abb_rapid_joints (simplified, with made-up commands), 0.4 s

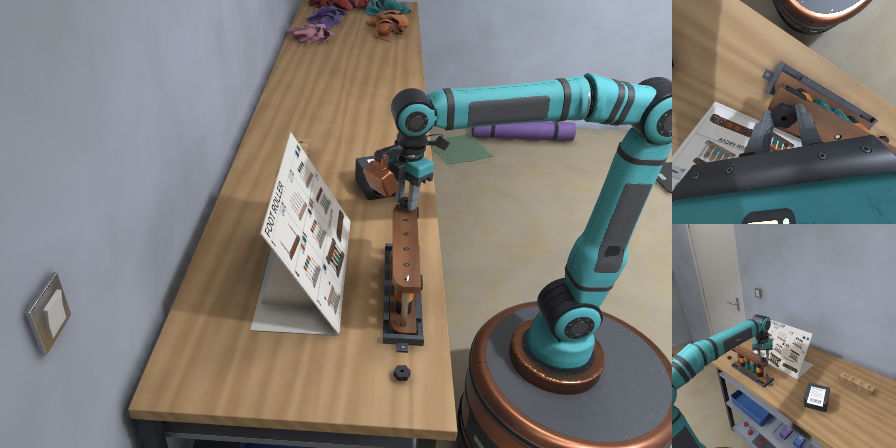R joints -27 -11 104 0 87 -33, 486 219 1023, 0 0 -100, -87 50 0, 32. Base. Camera 178 1403 1824, 31 -75 -58, -93 -38 0
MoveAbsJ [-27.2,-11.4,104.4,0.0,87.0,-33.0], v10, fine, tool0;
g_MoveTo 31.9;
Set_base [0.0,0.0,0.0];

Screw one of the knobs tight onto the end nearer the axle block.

MoveAbsJ [-27.1,-11.4,104.6,0.2,86.8,25.8], v10, fine, tool0;
g_MoveTo 0.4;
Set_base [0.1,-0.1,0.0];
